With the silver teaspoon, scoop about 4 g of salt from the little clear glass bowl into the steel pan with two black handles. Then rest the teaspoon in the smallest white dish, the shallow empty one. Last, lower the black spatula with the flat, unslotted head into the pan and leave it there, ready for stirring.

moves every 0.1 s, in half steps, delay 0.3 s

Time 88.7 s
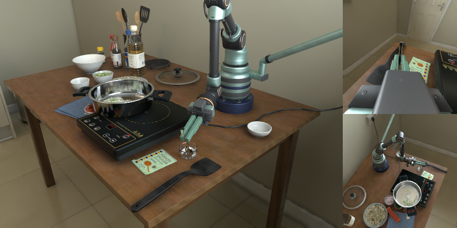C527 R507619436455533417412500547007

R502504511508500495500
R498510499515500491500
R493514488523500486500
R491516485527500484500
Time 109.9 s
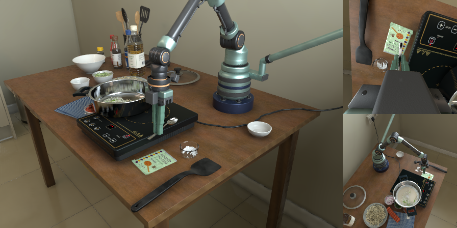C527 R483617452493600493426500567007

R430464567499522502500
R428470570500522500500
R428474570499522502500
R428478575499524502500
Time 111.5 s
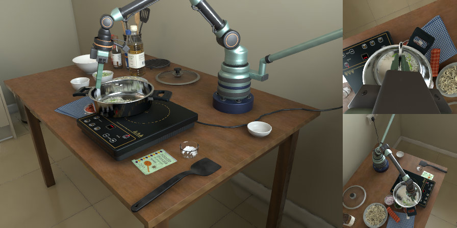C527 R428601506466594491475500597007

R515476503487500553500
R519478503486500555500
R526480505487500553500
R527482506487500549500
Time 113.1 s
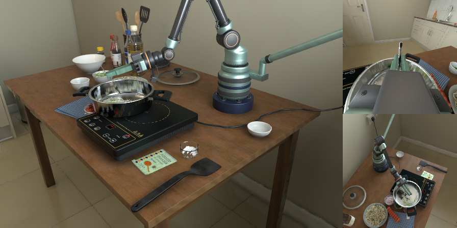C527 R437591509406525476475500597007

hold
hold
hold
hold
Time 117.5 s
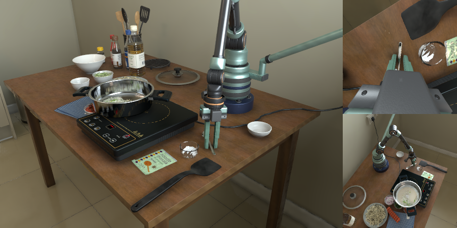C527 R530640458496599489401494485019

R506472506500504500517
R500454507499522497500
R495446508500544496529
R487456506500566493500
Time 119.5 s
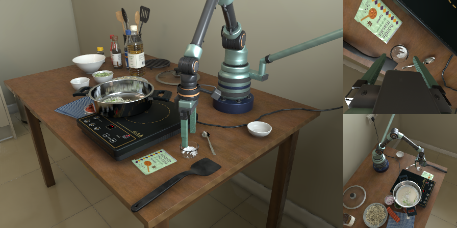C527 R511626449500600500533499594078

hold
hold
R501514498
R501528498
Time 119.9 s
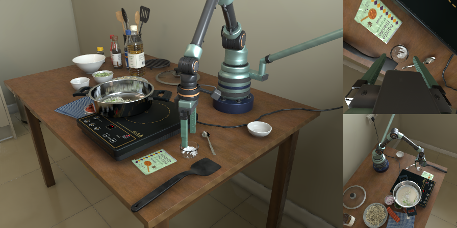C527 R511626449500600500533500594078

R501538498
R502542501
R500538500
R500530500
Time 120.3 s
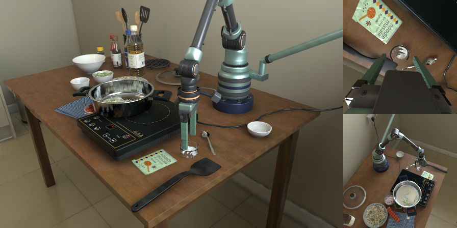C527 R512630449500600500533499594078

R500516500
hold
hold
R500500500500500500477
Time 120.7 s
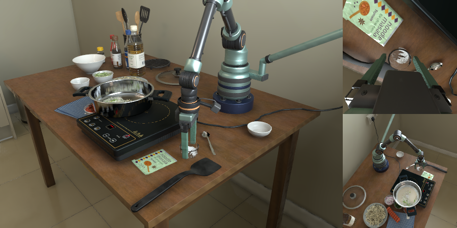C527 R512638449500600500533499594078

hold
hold
hold
hold
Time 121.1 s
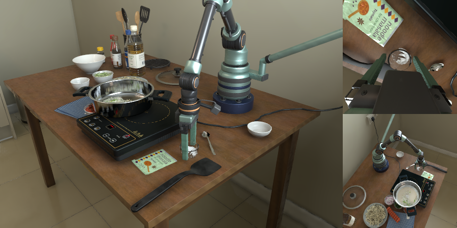C527 R512638449500600500533500594061

R500500500500500500492
hold
hold
R500482500
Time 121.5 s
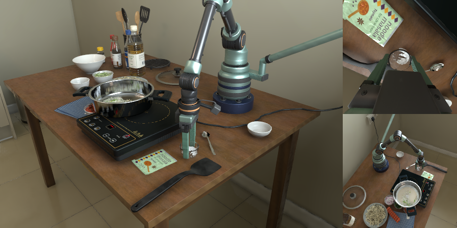C527 R512638449500600500533500594061

R498466499496500502500
R497462493483500511500
R495466490469500518500
R492470487461500523500
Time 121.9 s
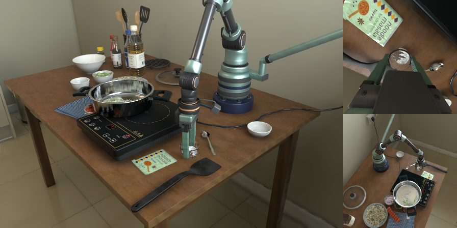C527 R512635449500600500533500594061

R489476483458500525500
R489478483457500527500
R491476485455500526500
R491476485455500526500
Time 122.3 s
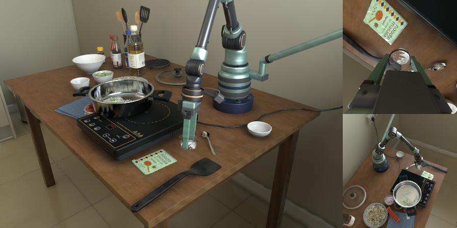C527 R510628447486596476531528591061

R491474485454500527500
R492472487454500527500
R492472490454500527500
R492470490454500527500
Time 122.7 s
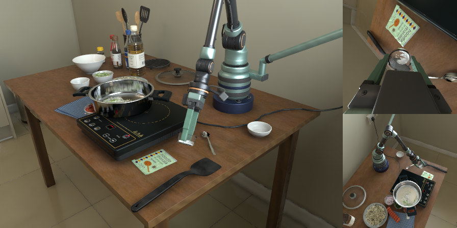C527 R508623444469578445522562575061

R495466492454500527500
R498464496455500526500
R500464500456500524500
R499470502465500520500
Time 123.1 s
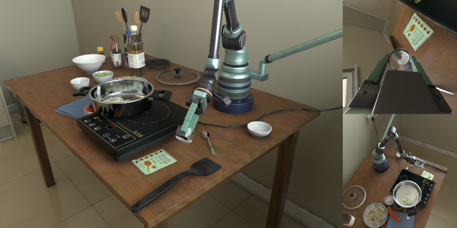C527 R507617441456547423507587549061

R501478503477500514500
R499488502488500507500
R500496500
hold
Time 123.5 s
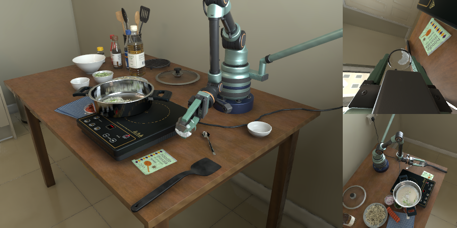C527 R507611442451517414493597523061

hold
hold
hold
hold
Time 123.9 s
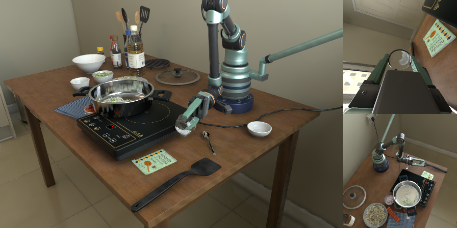C527 R507610442451513414491598520061

R498500499
R498506499507500497500
R498514496515500491500
R498522496528500482500
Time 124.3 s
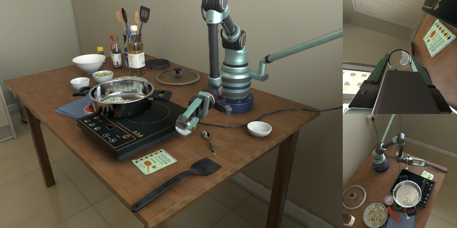C527 R507610442451513414491598520061

R498528496539500477500
R500530500542500475500
R501530503543500473500
R501530506545500474500
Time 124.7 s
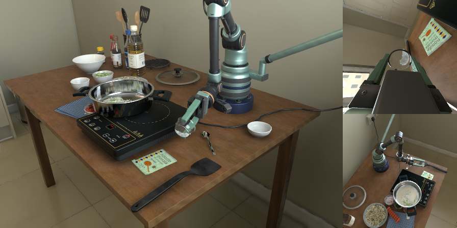C527 R506614441453531417500594535061

R503528507545500474500
R505528510545500474500
R507526512545500474500
R507526512543500473500
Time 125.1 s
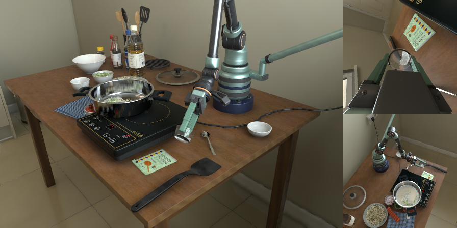C527 R506620441462564433516576563061

R506524513543500473500
R507524514545500474500
R507524514543500473500
R508526513542500475500
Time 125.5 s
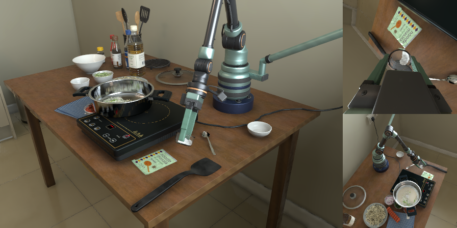C527 R508625444477588459528546584061

R508528513539500477500
R506530509526500486500
R502530504512500493500
R502528501
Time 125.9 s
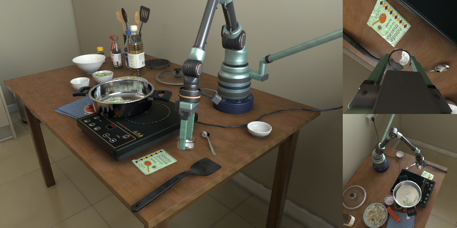C527 R509631446495599491533510594061

R500524500
R500512500500500500500
hold
hold
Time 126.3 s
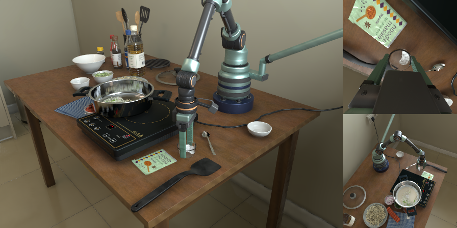C527 R510637447500600500534500594061

hold
hold
hold
R500504500500500500516
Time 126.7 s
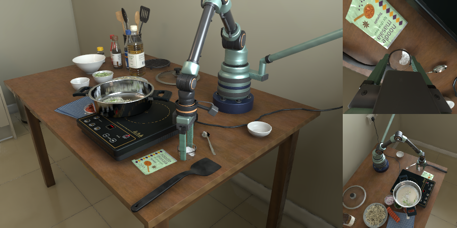C527 R509638447500600500534500594061

hold
hold
R500500500
hold
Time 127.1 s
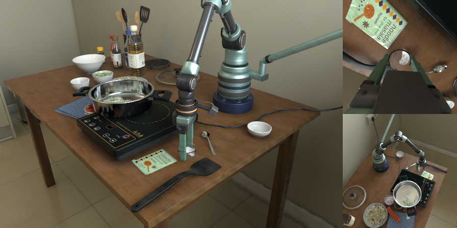C527 R509638447500600500534500594069

hold
hold
R500482500
R500464500500498500500
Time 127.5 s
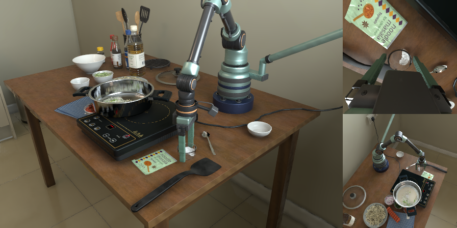C527 R510638447500600500534500594077

R507456504500480500500
R515458507500460500496
R523470512500436500500
R530488517500416500482
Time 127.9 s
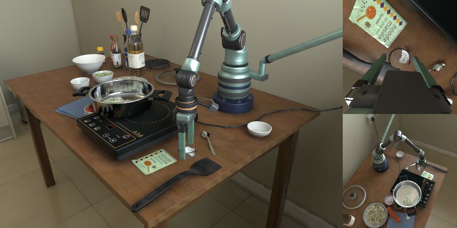C527 R510633447500600500531500595077

R532498516500408500500
R532502516502408501487
R534504517503408499500
R532506516502408501488
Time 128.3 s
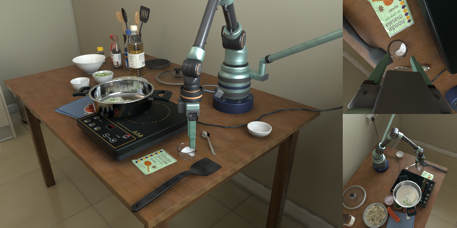C527 R515628450500600499479501598059

R532506516500408500500
R532506516500406500491
R531506515500408500500
R529506514500414500500
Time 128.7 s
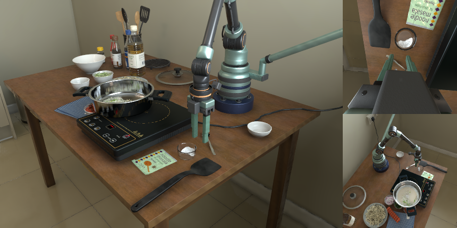C527 R522629454500600500421500561034

R523504512503434499500
R516502508501456498500
R507500504500476500500
R502500501
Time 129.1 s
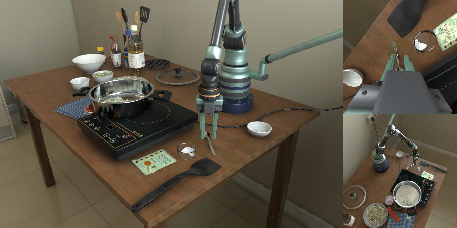C527 R529630457500600500400500500025

hold
hold
hold
hold
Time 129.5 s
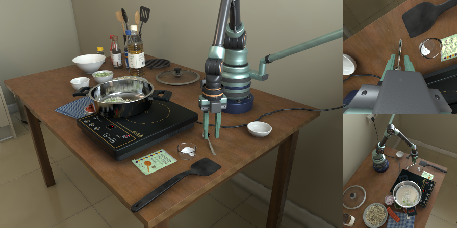C527 R530630458500600500401500484025

hold
R500514500
R500530500
R500540500
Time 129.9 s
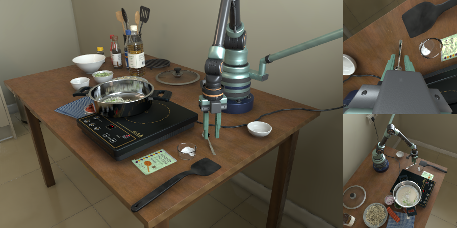C527 R530630458500600500401500485025

R500542500
R500532500
R500520500
R500510500
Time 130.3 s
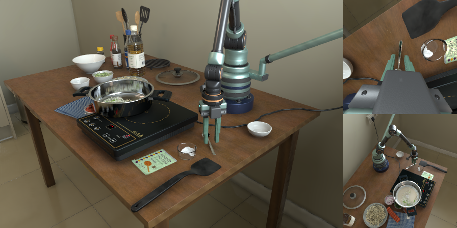C527 R530637458500600500401500485025

hold
hold
R500504500500500500475
hold
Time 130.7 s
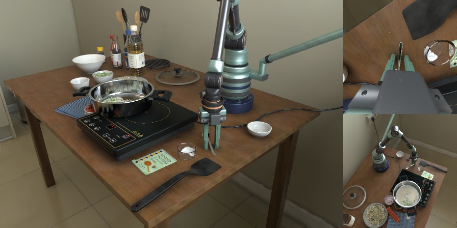C527 R530641458500600500401500485025

hold
hold
hold
hold
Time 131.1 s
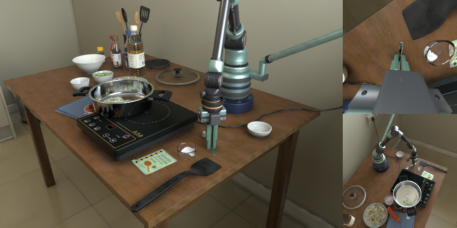C527 R530641458500600500401500485007

R500488500
R499470497
R493448493493504503500
R484436485481510507500
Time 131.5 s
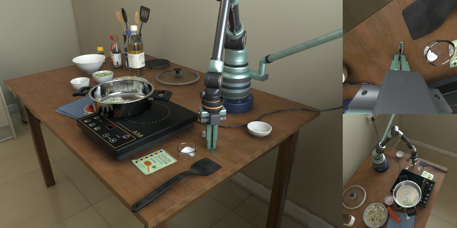C527 R530640458500600500401500485007

R471432472468516513500
R461436458459522516500
R452444452454524516500
R451454451451524516500
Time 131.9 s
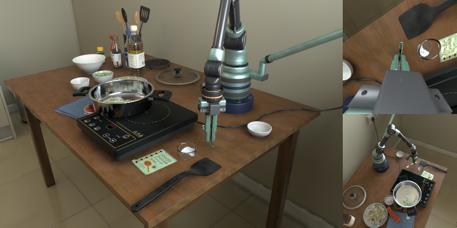C527 R528629455496599490401495490007

R449460453449524517500
R453468458450522515500
R459474464448520514500
R462476473446520513500
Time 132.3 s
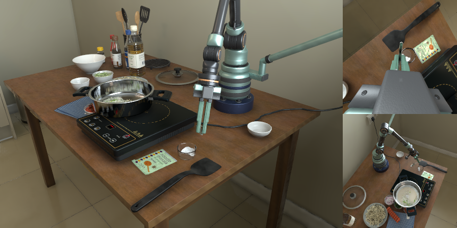C527 R518617445480588458402484512007

R469478482447518511500
R473480490446516510500
R482482502446514510500
R489482514446512510500
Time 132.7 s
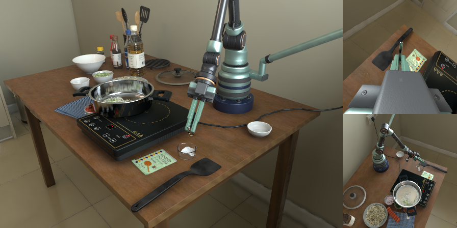C527 R509611438464563431407484534007

R492488519451510509500
R497500519460506507500
R500522512475504505500
R499540502488500504500
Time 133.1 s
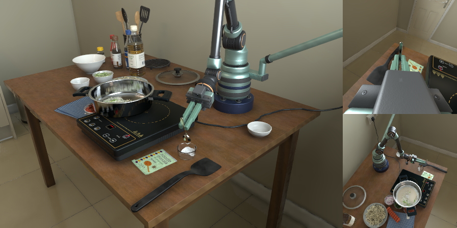C527 R506608439453530417412495548007

R498538499
R500526500499500502500
R500512500
hold
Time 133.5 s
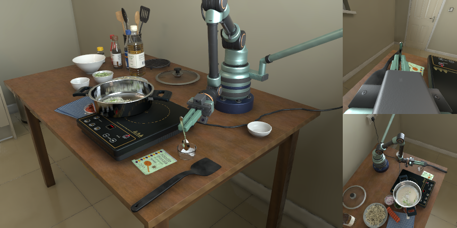C527 R506614441451514414413500550007

hold
R505500508
R508500513497500501500
R511500517
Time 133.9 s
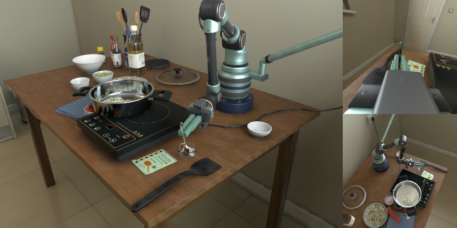C527 R506616441451514414413500550007

R511500519
R511500519503500499500
R509502515504500498500
R502504504509500494500
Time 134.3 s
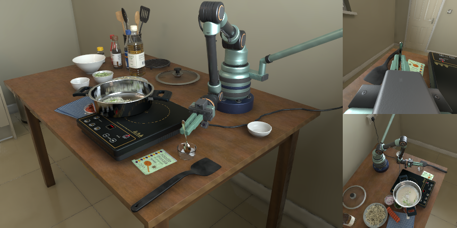C527 R508616444451513414413500550007

R497506493515500491500
R492508487522500488500
R491510485523500486500
R491512485523500486500
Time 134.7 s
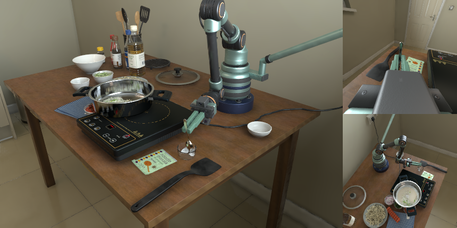C527 R509617445451521415413500550007

R491514485523500486500
R491514485524500485500
R491516485527500484500
R490514482526500486500
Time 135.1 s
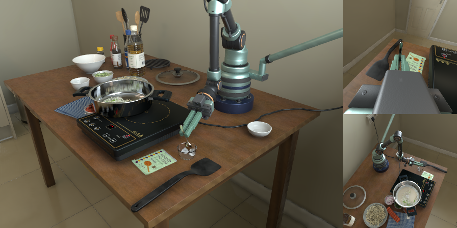C527 R506619442454540421413500550007

R491514485526500486500
R493516486527500484500
R493516486527500484500
R492516487527500484500
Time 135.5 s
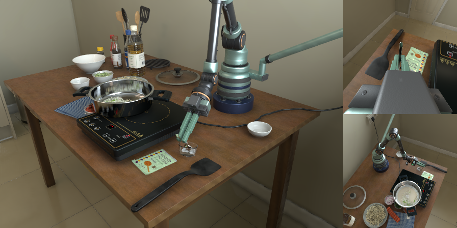C527 R504622438460560431413500550007

R493518488528500482500
R494520491530500484500
R495520492531500482500
R497518493531500482500
